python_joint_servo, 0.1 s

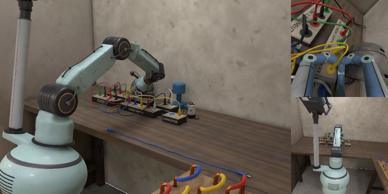R joints -2 46 65 60 64 -28, 634 221 63, 10 79 -61, 100 -6 8, 6, tips 0 -13 131, 7 7 130, -5 8 131. Torso joints 134. Base. Camera -761 -1102 560, 72 64 -26, 66 -75 -1
arm.servo_j([-0.037, 0.794, 1.141, 1.048, 1.121, -0.492])
arm.gripper.move(0.006)
arm.move_thumb(0.000, -0.013, 0.131)
arm.move_index(0.007, 0.007, 0.130)
arm.move_middle(-0.005, 0.008, 0.131)
torso.move(0.134)
base.move(0.000, 0.000, 0.000)

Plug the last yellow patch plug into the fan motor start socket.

arm.servo_j([-0.022, 0.808, 1.098, 1.007, 1.166, -0.454])
arm.gripper.move(0.000)
arm.move_thumb(0.000, -0.004, 0.126)
arm.move_index(0.000, 0.000, 0.123)
arm.move_middle(0.001, -0.001, 0.123)
